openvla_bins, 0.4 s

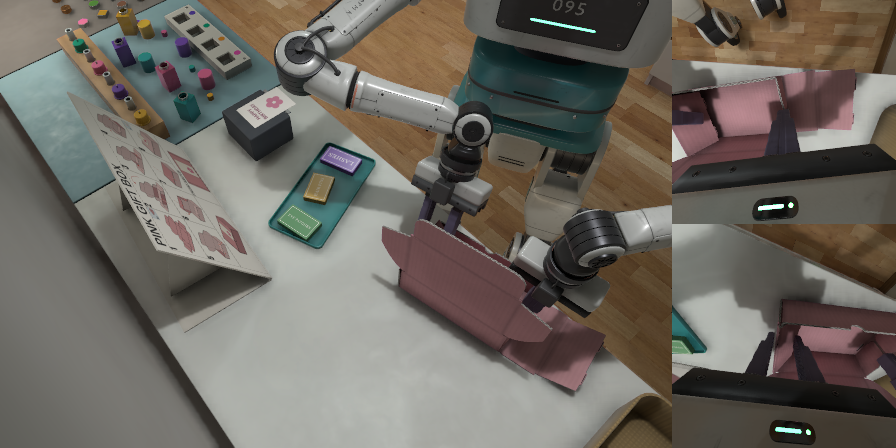R 177 46 990, -18 81 56, 78 47 -42, 36. L 327 149 896, -3 50 86, 78 55 -30, 0. Base. Camera 910, -5 -55 -84

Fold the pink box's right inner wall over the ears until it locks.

129 135 137 133 123 131 66 128 128 128 128 128 128 0 128 128 128
